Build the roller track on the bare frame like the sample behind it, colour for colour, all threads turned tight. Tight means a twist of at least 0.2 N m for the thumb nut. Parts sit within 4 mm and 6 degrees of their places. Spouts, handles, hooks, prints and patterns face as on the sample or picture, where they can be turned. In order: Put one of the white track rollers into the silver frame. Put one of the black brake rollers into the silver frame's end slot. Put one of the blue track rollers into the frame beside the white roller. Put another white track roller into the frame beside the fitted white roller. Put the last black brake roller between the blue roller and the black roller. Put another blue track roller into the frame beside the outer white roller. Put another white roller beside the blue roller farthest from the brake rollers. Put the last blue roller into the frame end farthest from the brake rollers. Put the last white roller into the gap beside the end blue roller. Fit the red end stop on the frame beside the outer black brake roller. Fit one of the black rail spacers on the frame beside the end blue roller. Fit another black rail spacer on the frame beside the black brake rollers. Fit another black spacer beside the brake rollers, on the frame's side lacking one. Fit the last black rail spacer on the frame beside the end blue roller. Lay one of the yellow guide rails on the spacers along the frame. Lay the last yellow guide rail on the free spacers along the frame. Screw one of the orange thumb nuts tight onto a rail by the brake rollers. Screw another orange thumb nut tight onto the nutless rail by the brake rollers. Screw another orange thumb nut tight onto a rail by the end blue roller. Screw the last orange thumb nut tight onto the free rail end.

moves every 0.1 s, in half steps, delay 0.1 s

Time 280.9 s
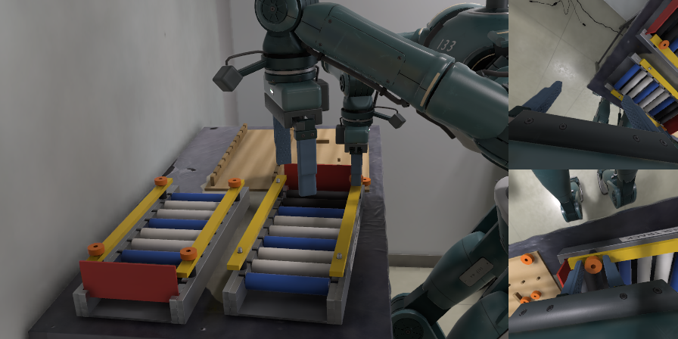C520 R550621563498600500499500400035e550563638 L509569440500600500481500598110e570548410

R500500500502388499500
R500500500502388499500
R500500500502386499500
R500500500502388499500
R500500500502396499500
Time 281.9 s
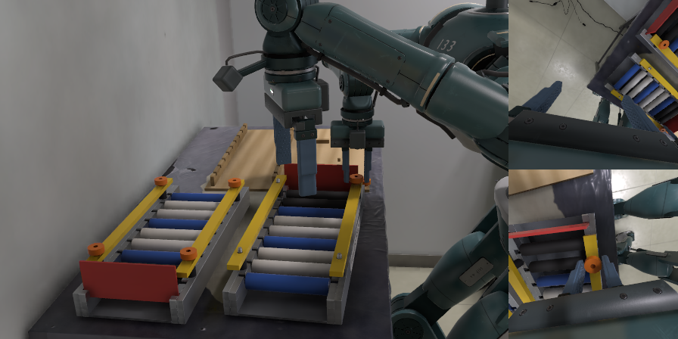C520 R550621563499600500597501477028e550559638 L509569440500600500481500598110e570548410

R500500500498598501500
R500500500498608501500
R500500500498612501494
R500500500498612501500
R500500500498614501500e501508502
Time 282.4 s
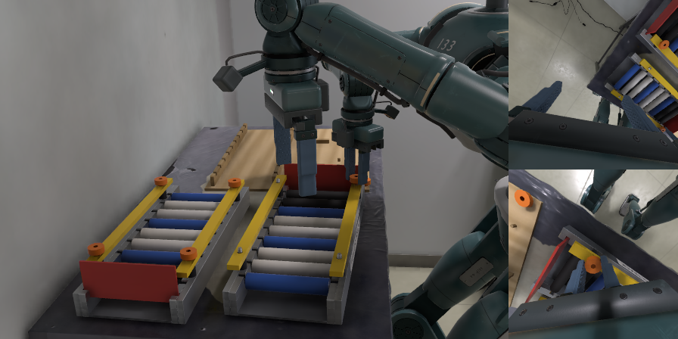C520 R550621563498600500538501408027e550562638 L509569440500600500481500598110e570548410

R500500500497614499500
R500500500497614499500
R500500500496614502500
R500500500496614502500
R500500500496612502500
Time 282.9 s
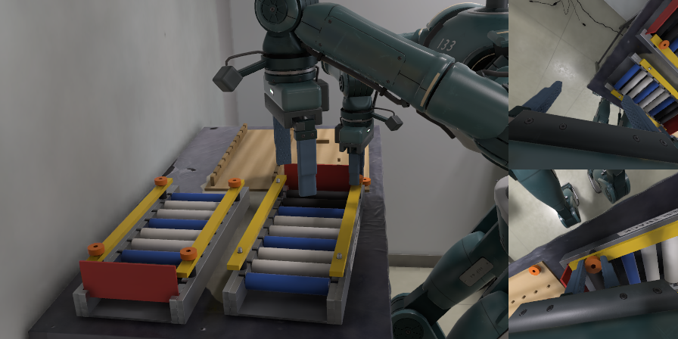C520 R550621563499600500441499419027e551565638 L509569440500600500481500598110e570548410

R500500500498612501500e501508502
R500500500498614501500
R500500500498614501500
R500500500498614501500
R500500500498612501500
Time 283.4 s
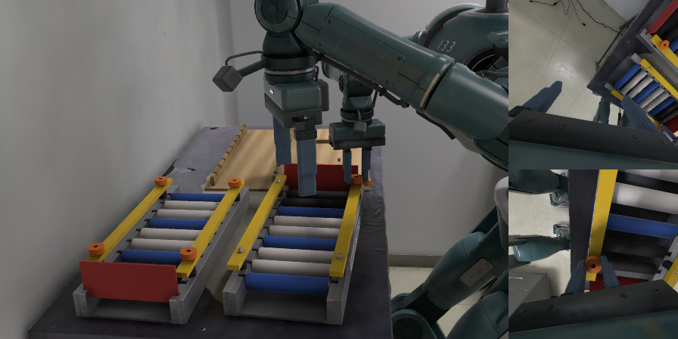C520 R550622563499600500400499508027e551568638 L509569440500600500481500598110e570548410

R500500500498612501500
R500500500498614501500
R502500499498614501500
R502500499498614501500e503510501
R502500499498612501500
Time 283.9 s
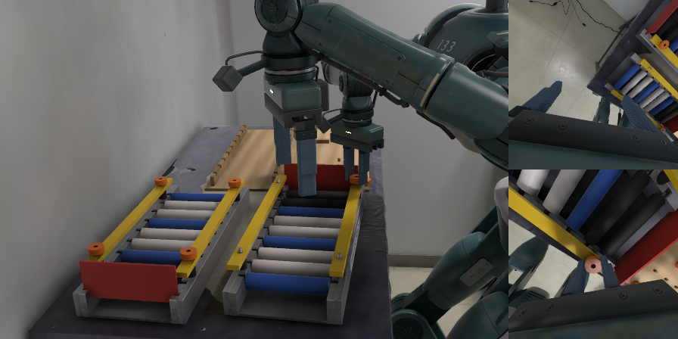C520 R550622563499600500455499589027e552573637 L509569440500600500481500598110e570548410

R502500499498612501500
R502500499496614502500
R502500499496614502500
R502500499496612502500
R502500499496612502500
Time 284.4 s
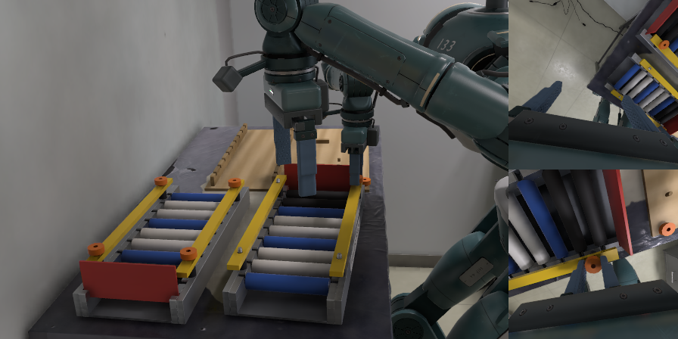C520 R550622563499600501552500586027e553577637 L509569440500600500481500598110e570548410

R502500499496612502500
R502500499496604502500e504514500
R502500499496590502500
R501500497496556502500
hold
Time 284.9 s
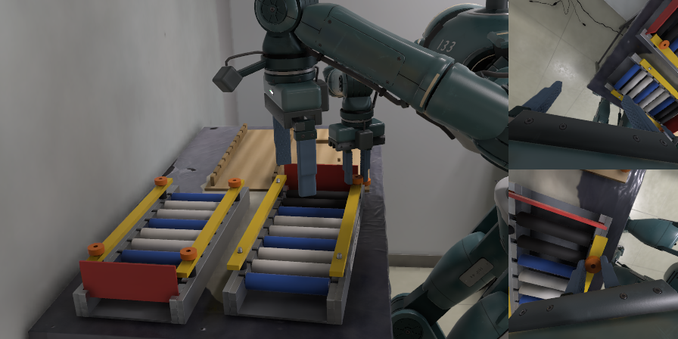C520 R550622563499600501598501521027e554581636 L509569440500600500481500598110e570548410

hold
hold
R502500499498464501510
R502500499501426502509
R500500500501400502500
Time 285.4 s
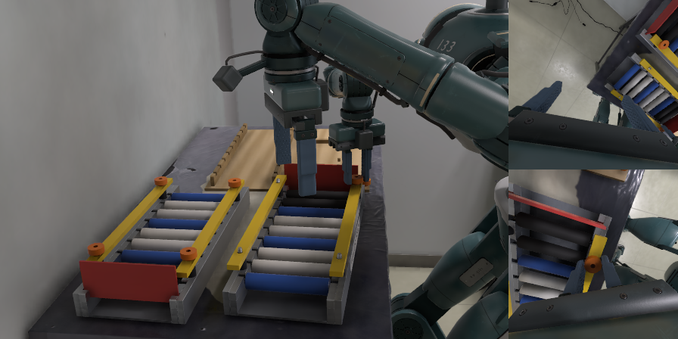C520 R550622563499600500591501542036e553580637 L509569440500600500481500598110e570548410

R499500498500392500500
R498500501502388499500
R500500500502386499500
R500500500500388500500
R500500500500388500500
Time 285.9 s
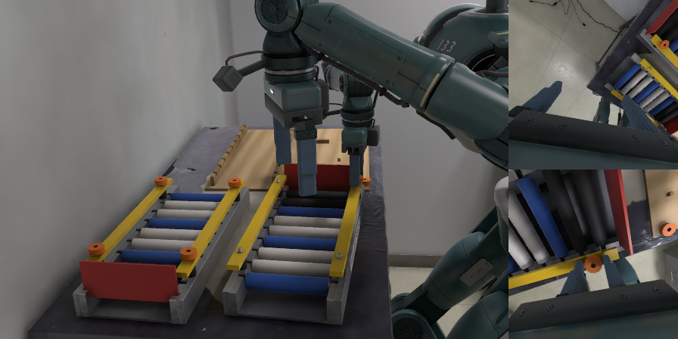C520 R550622563499600500513500599036e552576637 L509569440500600500481500598110e570548410

R500500500503388501500
R500500500503386501500e495476503
R500500500502386499500
R500500500502388499500
R500500500502388499500
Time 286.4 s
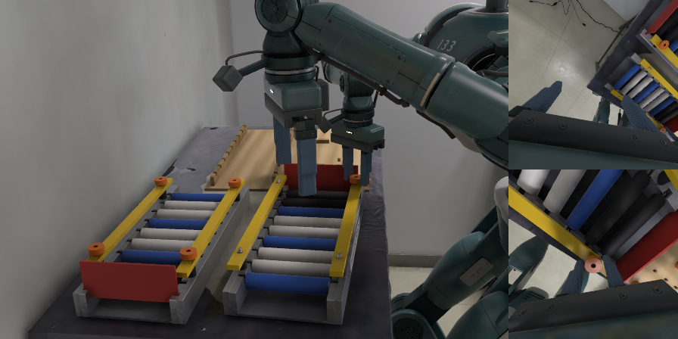C520 R550622563499600500423499563036e551571638 L509569440500600500481500598110e570548410

R500500500500386500500
R500500500500386500500
R500500500502388499500
R500500500503388501500
R500500500502388499500
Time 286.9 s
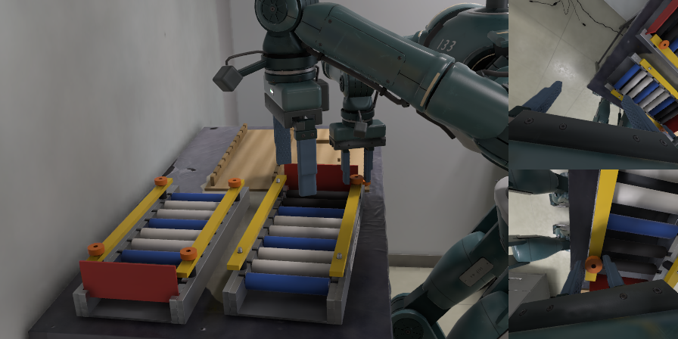C520 R550622563498600500409498458036e551567638 L509569440500600500481500598110e570548410

R500500500502386499500
R498500501502386499500
R500500500502388499500
R500500500502388499500e496478497
R500500500502386499500
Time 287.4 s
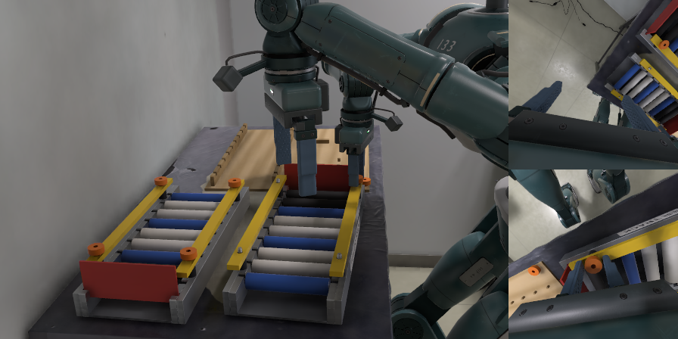C520 R550622563499600500478500402036e550563638 L509569440500600500481500598110e570548410

R500500500502386499500
R500500500500388500500
R500500500500388500500
R500500500503388501500
R500500500503388501500
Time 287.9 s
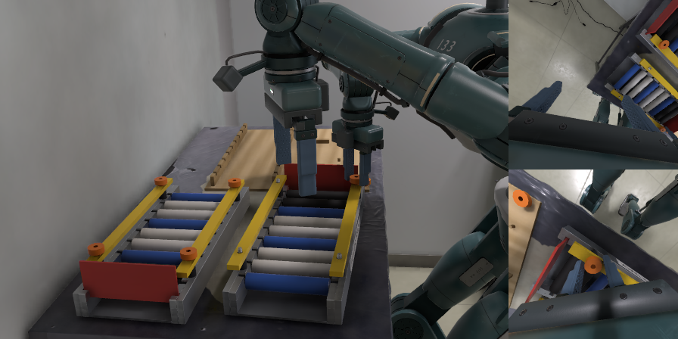C520 R550622563498600500578501437036e550560638 L509569440500600500481500598110e570548410

R500500500502396499500
R501500502502410499500
R500500500500444500500
R500500500500484500485
R498500501500534500500
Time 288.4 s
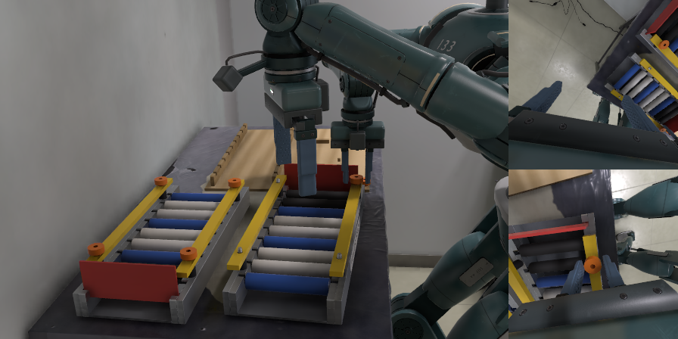C520 R550622563498600500599501485034e550559638 L509569440500600500481500598110e570548410

R500500500500572500500
R500500500498596501500
R500500500498608501500e501506502
R500500500498612501500
R500500500498614501490
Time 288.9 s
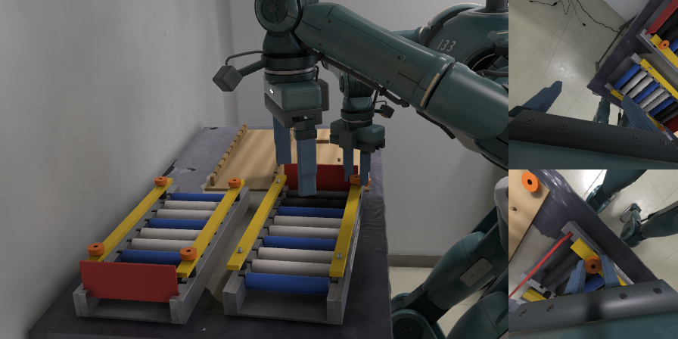C520 R550622563499600501556501417028e550561637 L509569440500600500481500598110e570548410

R500500500496614502500
R500500500496614502500
R500500500496612502500
R500500500496612502500e503508501
R500500500496614502500
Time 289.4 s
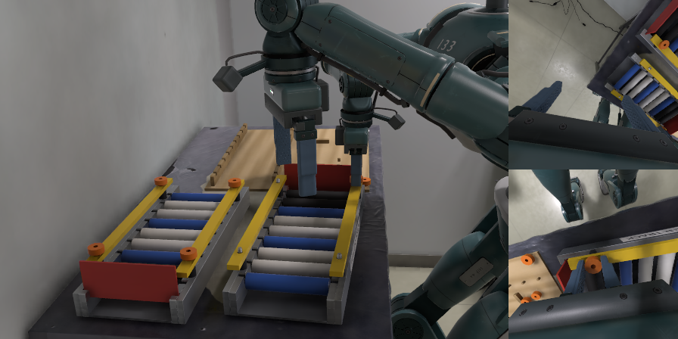C520 R550622563499600501458501409028e550564637 L509569440500600500481500598110e570548410

R500500500496614502500
R500500500495614503500
R500500500496612505500
R500500500496612505500
R500500500497614504500
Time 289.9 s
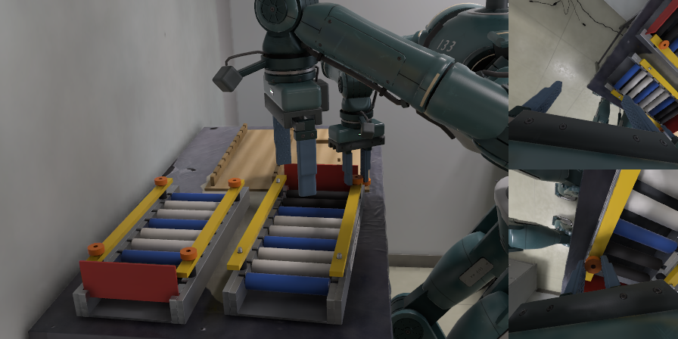C520 R550622563500600501401500488028e551568638 L509569440500600500481500598110e570548410

R500500500497614504500e504510503
R500500500497612504500
R500500500497612504500
R500500500499614503500
R502500499499614503500
